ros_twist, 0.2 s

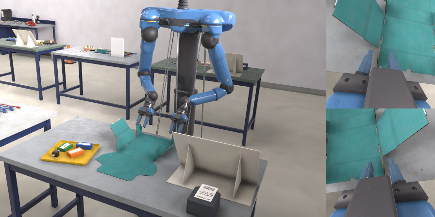R 344 -126 73, 71 0 -71, 0 -100 0, 44. L 343 118 73, 71 0 -71, 0 -100 0, 43. Base. Camera 2029 812 894, -85 -39 -34, -43 90 4

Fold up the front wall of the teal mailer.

right_twist: {linear: {x: 0.000, y: 0.002, z: -0.032}, angular: {x: 0.00, y: 0.00, z: 0.00}}
right_gripper: {position: 0.044}
left_twist: {linear: {x: -0.002, y: 0.000, z: -0.033}, angular: {x: 0.01, y: -0.02, z: 0.00}}
left_gripper: {position: 0.043}
cmd_vel: {linear: {x: 0.000, y: 0.000}, angular: {z: 0.00}}
